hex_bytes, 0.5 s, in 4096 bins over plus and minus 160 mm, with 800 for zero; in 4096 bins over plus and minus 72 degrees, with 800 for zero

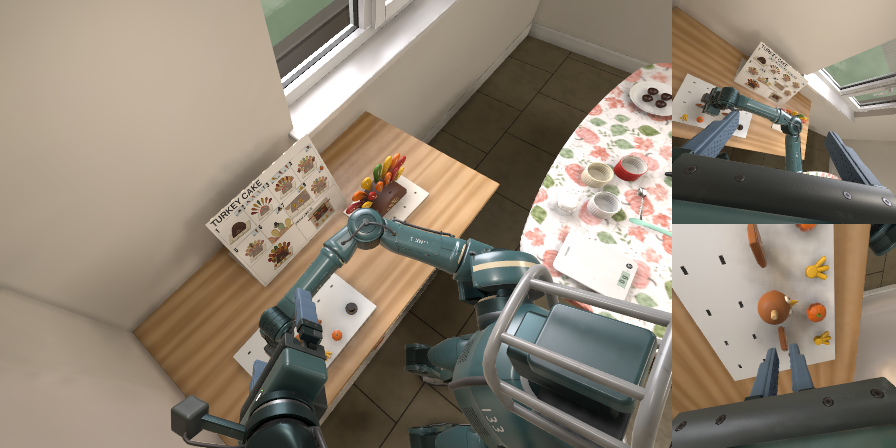R -218 1001 152, -9 98 -15, 76 -3 -65, 15. L -108 462 92, -20 63 75, 53 -57 63, 110. Base. Camera 1114, -7 88 48, 100 8 0

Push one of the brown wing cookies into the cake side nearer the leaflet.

7F280281A800800800DCA800800800800800800000800800800
